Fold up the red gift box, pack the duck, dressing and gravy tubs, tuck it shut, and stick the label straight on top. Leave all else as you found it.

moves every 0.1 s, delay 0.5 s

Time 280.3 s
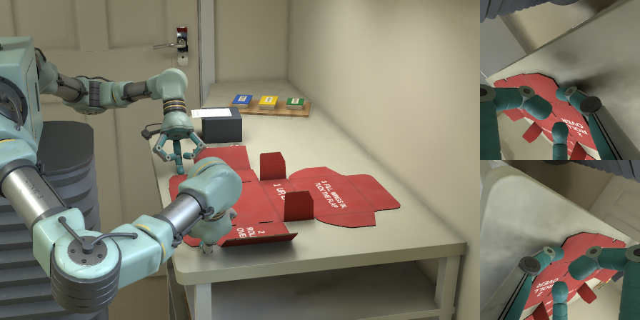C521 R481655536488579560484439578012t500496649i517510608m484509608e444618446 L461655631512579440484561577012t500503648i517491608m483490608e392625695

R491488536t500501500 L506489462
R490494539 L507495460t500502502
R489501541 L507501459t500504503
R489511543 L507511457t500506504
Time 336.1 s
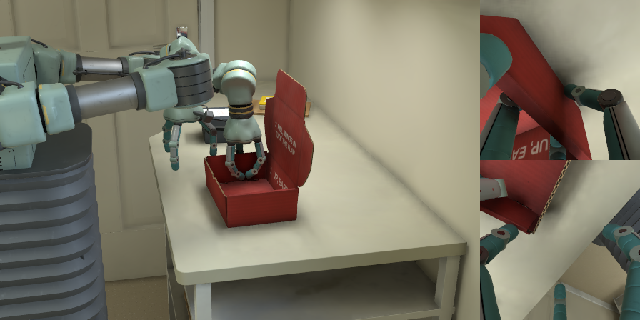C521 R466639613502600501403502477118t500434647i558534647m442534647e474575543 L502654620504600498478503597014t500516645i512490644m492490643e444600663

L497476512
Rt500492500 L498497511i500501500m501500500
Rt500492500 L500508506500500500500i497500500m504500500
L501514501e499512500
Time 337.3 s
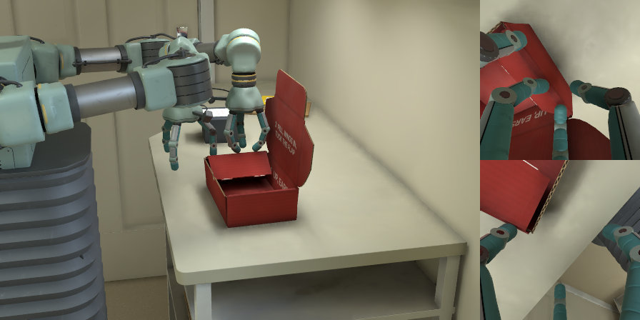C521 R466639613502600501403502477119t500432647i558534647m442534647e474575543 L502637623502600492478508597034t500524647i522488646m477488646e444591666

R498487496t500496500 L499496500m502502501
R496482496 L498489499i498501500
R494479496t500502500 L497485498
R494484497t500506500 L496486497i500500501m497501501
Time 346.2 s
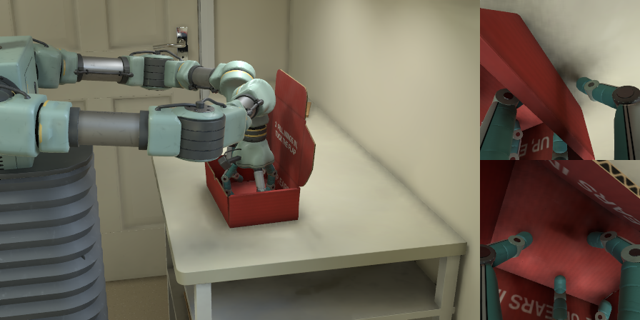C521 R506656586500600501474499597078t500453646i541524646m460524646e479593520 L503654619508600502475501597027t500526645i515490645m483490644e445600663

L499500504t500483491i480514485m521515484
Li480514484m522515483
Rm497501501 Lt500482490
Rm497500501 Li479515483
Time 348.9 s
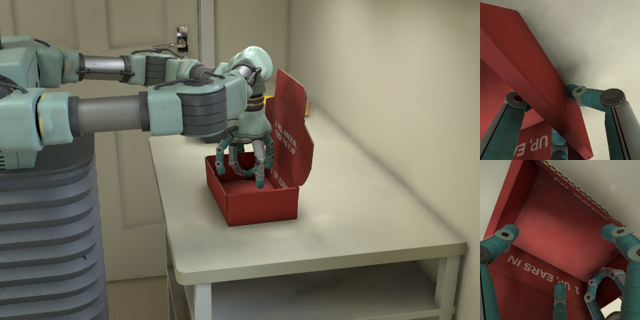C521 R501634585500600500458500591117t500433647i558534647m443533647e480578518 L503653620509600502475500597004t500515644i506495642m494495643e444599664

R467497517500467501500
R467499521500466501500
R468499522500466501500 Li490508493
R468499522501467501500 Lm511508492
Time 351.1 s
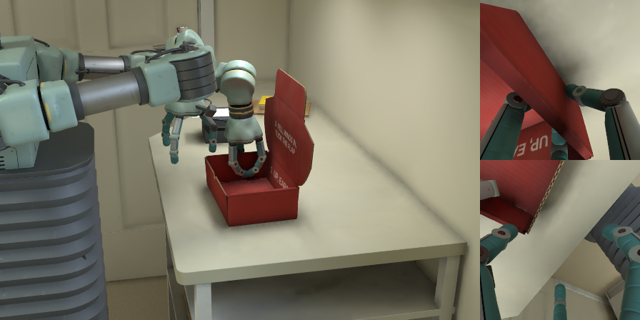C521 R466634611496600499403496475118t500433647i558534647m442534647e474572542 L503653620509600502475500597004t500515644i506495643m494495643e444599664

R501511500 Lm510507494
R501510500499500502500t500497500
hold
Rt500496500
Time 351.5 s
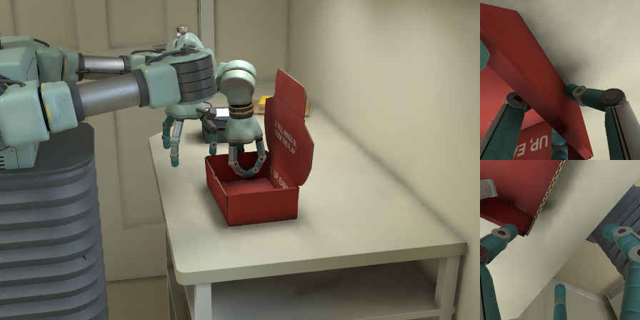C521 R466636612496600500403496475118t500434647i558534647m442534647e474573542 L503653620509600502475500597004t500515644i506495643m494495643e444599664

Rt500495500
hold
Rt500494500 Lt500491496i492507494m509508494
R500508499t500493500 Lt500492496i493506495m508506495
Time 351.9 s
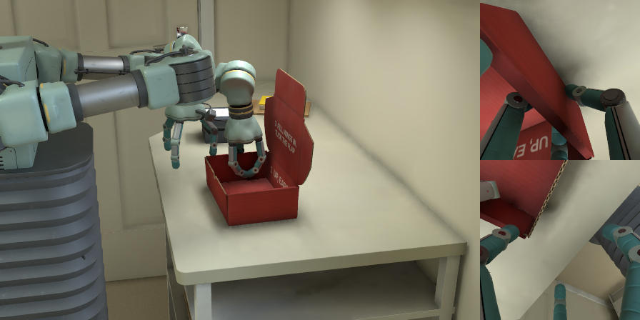C521 R467637612499600500403499476117t500435647i558534647m442534647e474573542 L503654620509600502475500597005t500515644i506495643m494494644e444599664

R501510499 Lt500497498i497503498m503503498
R502513499t500492500 Lt500500499i499500500m501500500
R502515499 Lt500499500i499500500m501500500
R503516499 Lt500499500i500501500m501500500
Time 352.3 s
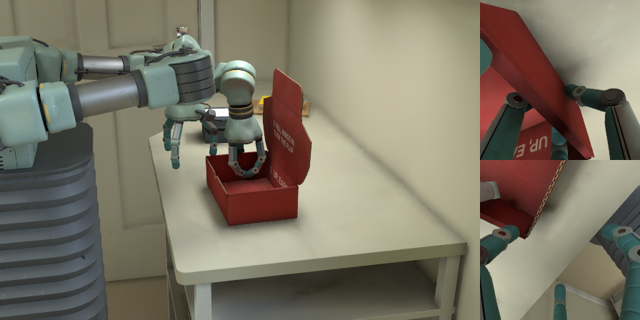C521 R467637612500600500403500476117t500435647i558534647m442534647e474573542 L503654620509600502475500597005t500515644i506495643m494495644e444599664

R503516499t500491499 Lm501501499
R502515499t500491500 Li499501499
Rt500494500 Lt500498499
hold
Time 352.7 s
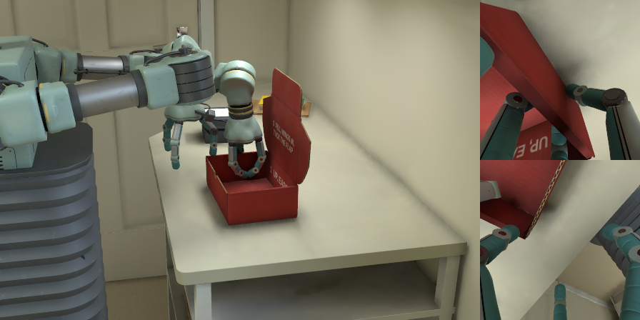C521 R467638612501600501403501476117t500435647i558534647m442534647e474574542 L503654620509600502475500597007t500517644i506494644m493494644e444599664

Lt500497499
Rt500496500
hold
Rt500497501 Lt500500499i502500499m499500499
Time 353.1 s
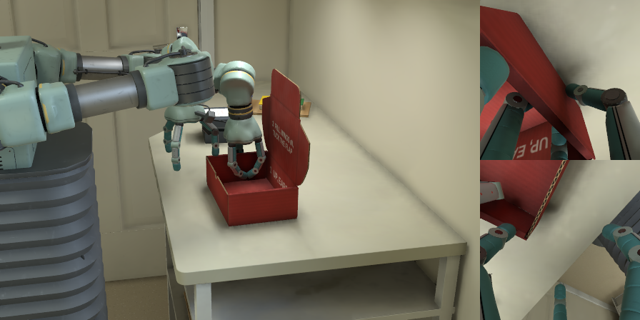C521 R467638612502600502403502476120t500430646i558534647m442534647e474574542 L503654620509600502475500597008t500517644i506494644m493494644e444600664

R502514498 L501500500499500501500t500506500i510496501m491495501
Rt500498501 L501500501498501502500t500510501i512495502m488495501
L502499501496501503500t500510502i511495503m488495502
L503497501495501505500t500504502i507497502
Rt500498501 L503486501494500505500t500499501m497499501
L503473501494500505500t500497501
L502458501496500503500
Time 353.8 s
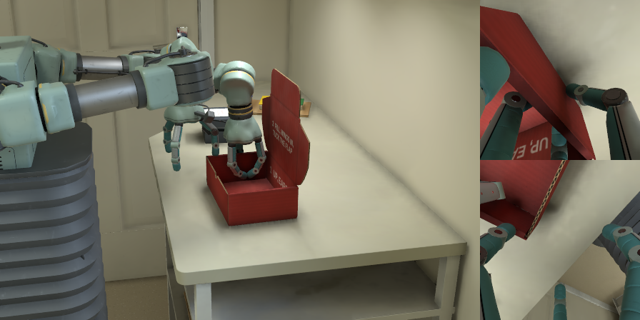C521 R467638612503600502403503476120t500431646i558534647m442534647e474574542 L503654620508600502475500597016t500520644i511492644m489491644e444600663

Rt500499501 L501449502m499500501
L499455507m498500501
Rt500500501 L497471512
L497493512500500500500e496499507
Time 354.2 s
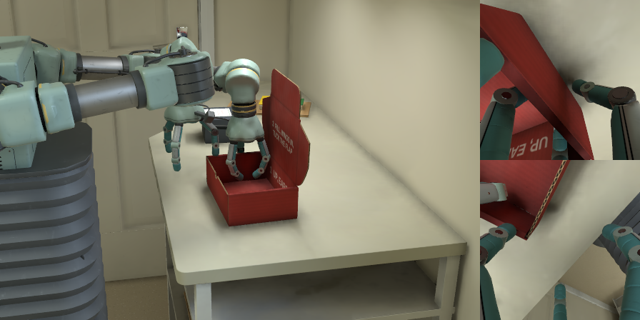C521 R467638612503600502403503476120t500431647i558534647m442534647e474574542 L503652620502600495476505597032t500525646i520488646m480488646e445597663

Rt500501501 L499507508
L500514503
L500514501
Rt500502501 L500511499
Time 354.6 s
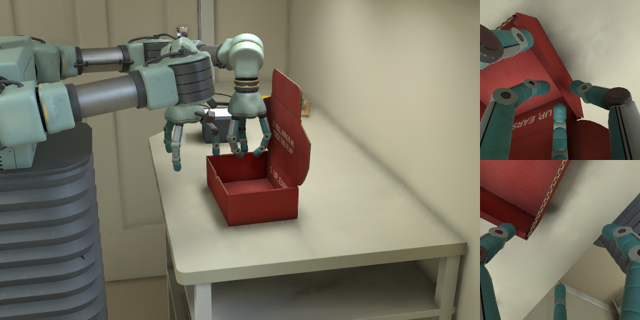C521 R467638612503600502403503476120t500431647i558534647m442534647e474574542 L503636621501600493476507597031t500524647i520488646m479488647e445587665

L500512500
L500513500i501500501m500499501
L500512501
R499509498t500503502 L500509501i501499502
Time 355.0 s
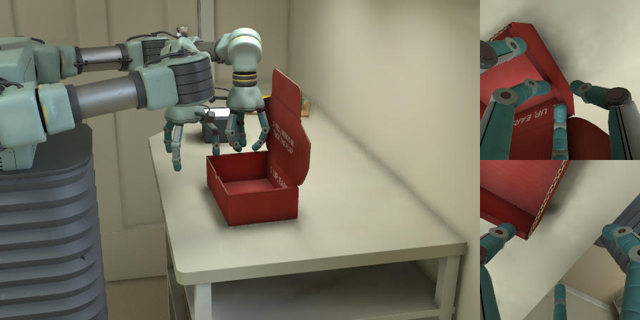C521 R468638612503600502403503476120t500431646i558534647m442534647e474574542 L503638624501600493476507597031t500524647i520488646m479488647e444590666

R498502498t500504502 L500506501m500498502
R496495497 L499501501
R495489497t500505501 L499497500i501499502m499497502
R493484497t500506501 L498491500
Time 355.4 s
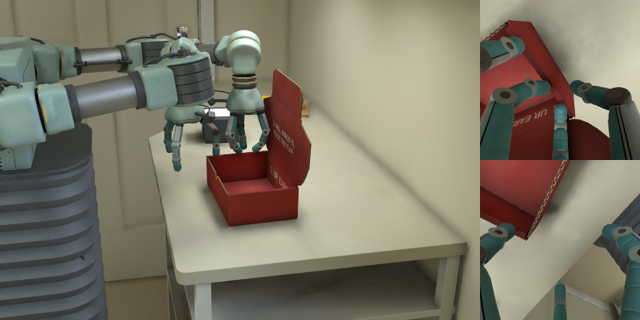C521 R467639612503600502403503475120t500430646i558534647m442534647e474574542 L503638624502600492476508597031t500524647i520489645m479489646e444591666

R493480497t500503500 L498485499m497498501
R494484497t500499499 L497484498m498500500
R496490497 Li499500499m499501499
Rt500498499 L498496498
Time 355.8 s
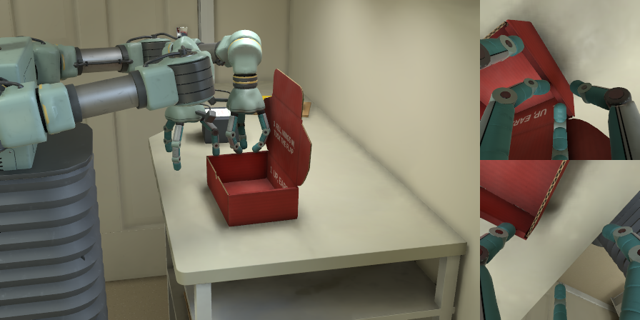C521 R467637612499600500403499475119t500432647i558534647m442534647e474573542 L503638624501600492476508597031t500524647i522488647m481488646e444590666

hold
Rt500499500 Lm500501500
hold
hold
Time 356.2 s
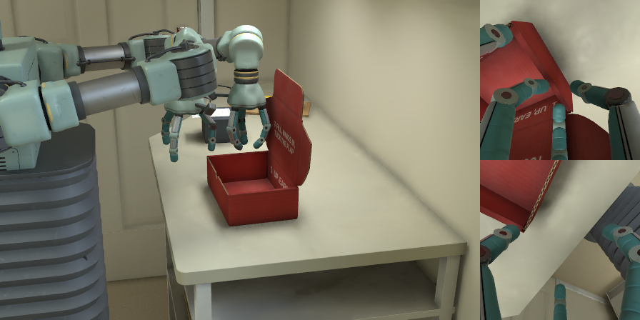C521 R465632612496600499403496475118t500434647i558534647m442534647e474570542 L503634624501600493476507597033t500524647i522488648m479487647e444587666

R498499499 L498498498
L498498498
hold
hold
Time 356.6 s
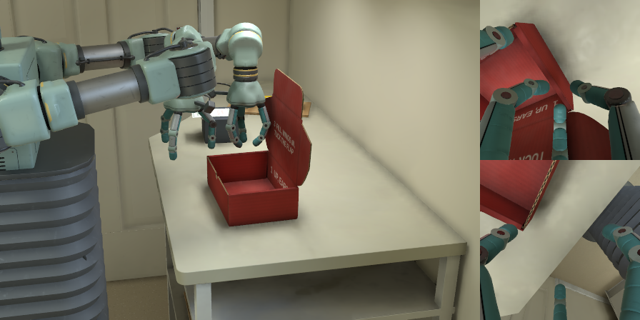C521 R465632611496600499403496475119t500433647i558534647m442534647e474570542 L503634624501600493476507597032t500524647i521488647m479488647e444587666

R496492498t500503500i499499500m501499500 L497496499t500502500i502499500m499499500
R493486494t500511500i492495500m509495500e501497496 L495492498t500511500i509495500m491494500
R492484477500502500500t500512500i491494500m510494500 L493488497t500519500i516491500m484490500
R494487458501506501500t500509500i491495500m510494500 L491485499500499500500t500525500i522488500m478487500
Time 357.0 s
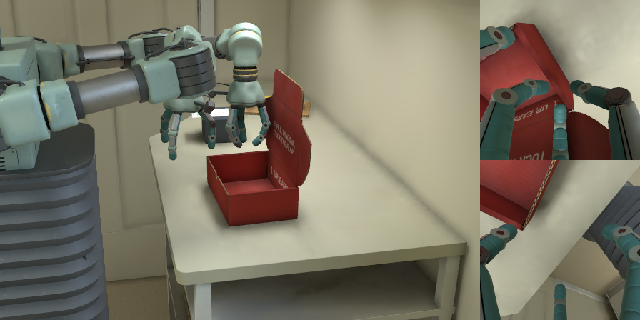C521 R465632612496600499403496475119t500432647i558534647m442534647e474570542 L503633624501600493476507597032t500524647i521488647m479488647e444587666

R502490444502515503500t500505500i491495500m510494500 L484478508501494499500t500526500i524486500m476486500
R509491441503524506500t500503500i490495500m510494500 L475473519501488497500t500526500i525486500m476486500
R514492443504530508500t500504500i490494500m510494500 L465474534501483496500t500523499i522487499m478488499
R515492446504533508500t500507500i490494500m510494500 L459482546501480495500t500515499m486492499
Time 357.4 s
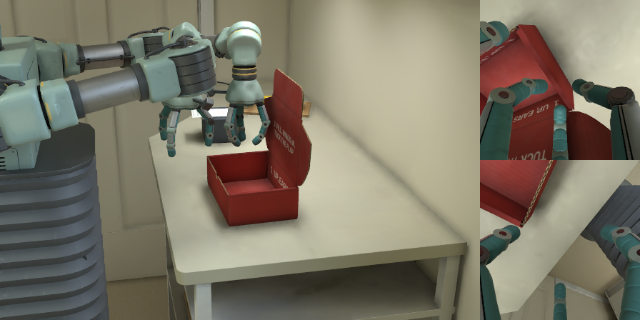C521 R463628608496600499403496476100t500443647i551529647m450529647e474569540 L501631624501600493476507597057t500538647i531482647m469482647e444586667

R515492447504533508500t500508500i490494500m510494500 L456490553501479495500i507496499
R515492447504533508500t500511500i489494500m511494500 L456495555501479495500t500503500
R515493447505532508500t500512500i489494500m511494500 L457497555501479496500
R515493446505532508500t500512500i489494500m510494500 L457497555501479496500
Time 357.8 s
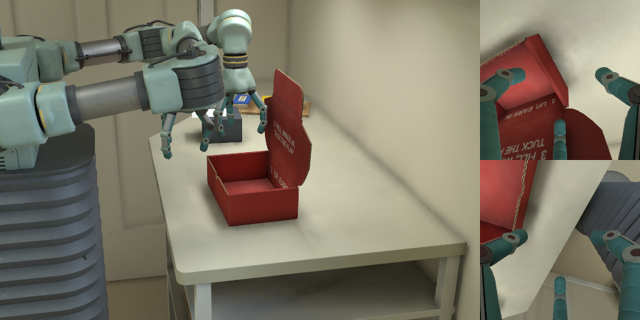C521 R466625588490599506401489504080t500448647i540523647m461523647e479571518 L493623632506600494462507592121t500569647i559466647m441466647e438582675

R516493446505532508500t500512500i495497500m505497500 L457498554501479496500
R516492446504533508500t500509500m501499500 L457497555501480495500
R515492447504533508500t500507498i489494496m511494496 L457498555501480495500
R514492447504532508500t500503500i498499500m502499500 L457497555501479495500
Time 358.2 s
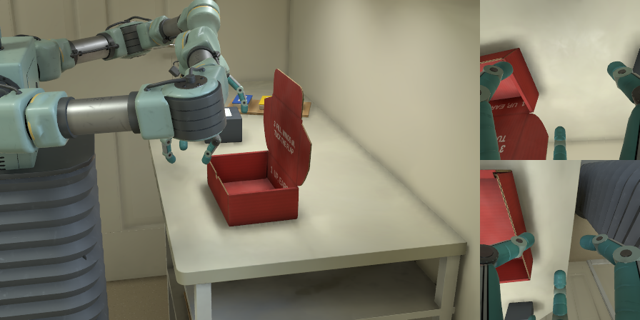C521 R472623570485597517412479542052t500461647i528516647m473516647e478577494 L478621652513599498440510580131t500574647i563463647m437464647e420584692

R515493447505532508500t500505499i494496498m506497498 L457497555501479496500
R515493448505532508500t500511497i489493495m511494495 L458497553501480496500
R513493454504528507500t500501500i501500500m499500500 L463498547501482496500
R510494463503523506500i506503502m494503502 L470498538501485497500
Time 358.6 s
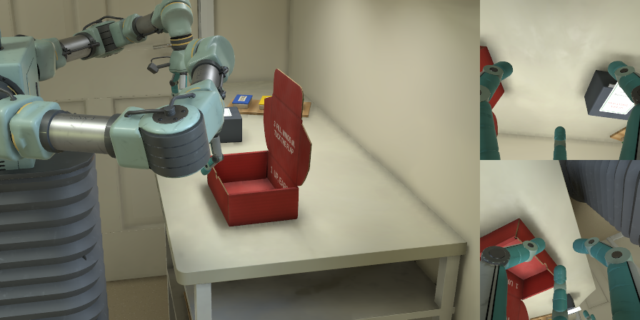C521 R477621554484595527434469568037t500471646i522513647m478513646e471581471 L465621669519598502425513565131t500574647i563463647m437464647e398586703

R506496478502514503500t500495502 L482498524501491498500
R503498490
L498499502
Ri501501500
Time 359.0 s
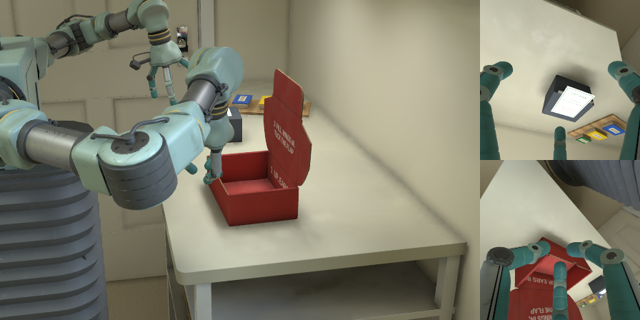C521 R482618536488592539467460585018t500479644i513507643m487508643e459585453 L451620688523597508412517545131t500574647i563463647m437464647e376585708

hold
R498499499
B498504495
B496511485
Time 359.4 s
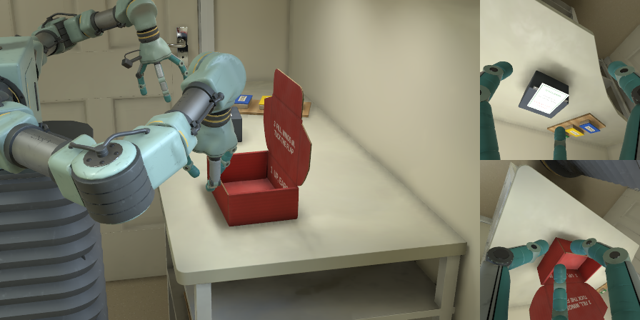C521 R484618531491590542479457588034t500475646i522512646m479512646e455585448 L447620694524597510409518538131t500574647i563463647m437464647e369585709

B493520473
B491528463
B488536454
B486543445
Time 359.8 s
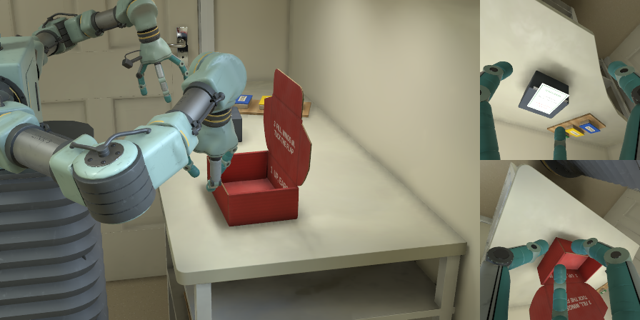C521 R483618530491590542480457588035t500474646i522513646m478512646e455585448 L448620694524597510410518539131t500574647i563463647m437464647e369585709

B484549436
B483554429
B482558424
B481561420
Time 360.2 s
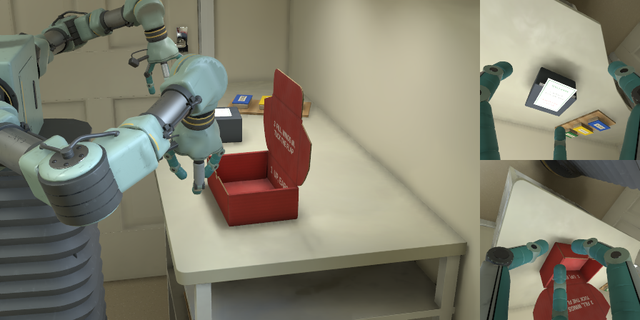C521 R474618529495590542488457590035t500474646i522513646m478512646e438585450 L454620695525597508414518547131t500574647i563463647m437464647e378585718

B481564418
B481565417
B481564417
B482562419
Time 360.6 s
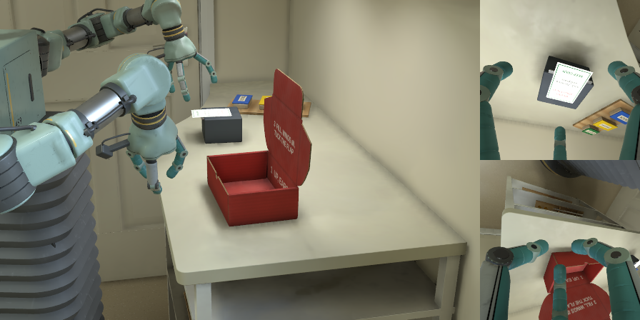C521 R452618529505590542508457590035t500474646i522513646m478512646e403585459 L470620696526597502427518565131t500574647i563463647m437464647e398585733

B482559422
B483555427
B484550434
B486545442
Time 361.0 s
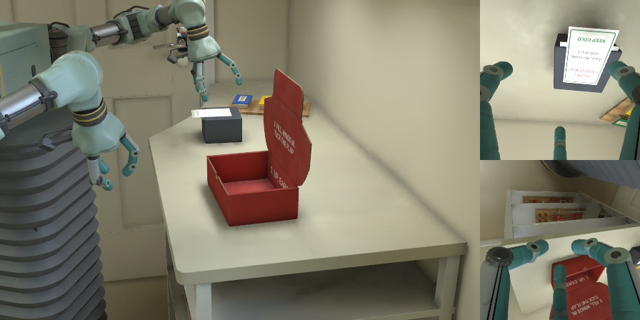C521 R430618536515591540530458586035t500474646i522513646m478512646e366585478 L488620693526597496444518581131t500574647i563463647m437464647e426585746

B487538451
B490531460
B492522470
B495514481
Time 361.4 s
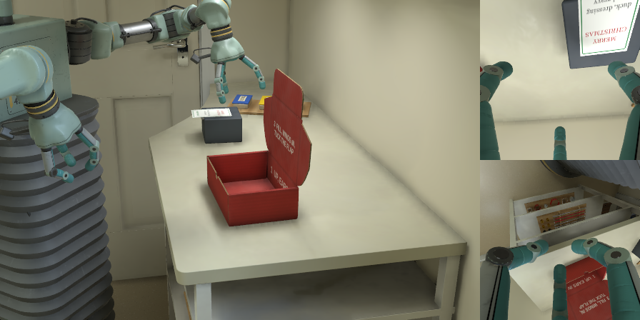C521 R415618543522591537545458579035t500474646i522513646m478512646e338585502 L500620688524597491460518590131t500574647i563463647m437464647e453585751

B498506492
hold
hold
hold
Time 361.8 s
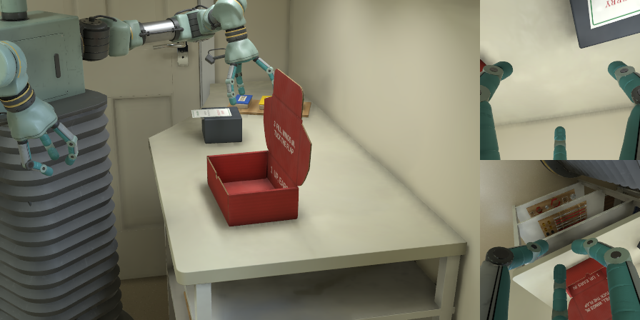C521 R406618550526591533554458573035t500474646i522513646m478512646e324585519 L508620683523597488471518594131t500574647i563463647m437464647e469585752

hold
hold
hold
hold
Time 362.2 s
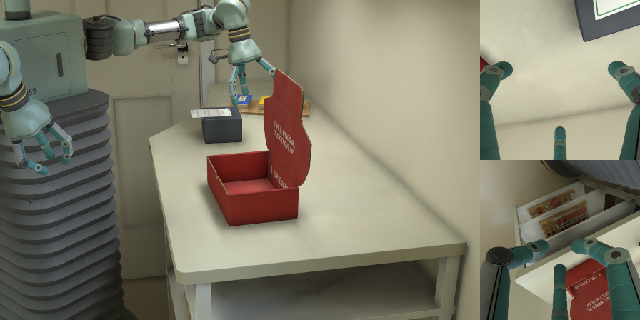C521 R404618550526590533555457572035t500474646i522513646m478512646e322585521 L508620682523597488472518594131t500574647i563463647m437464647e471585751

hold
L498500514
L497501531500499499500
L497503551501499498500
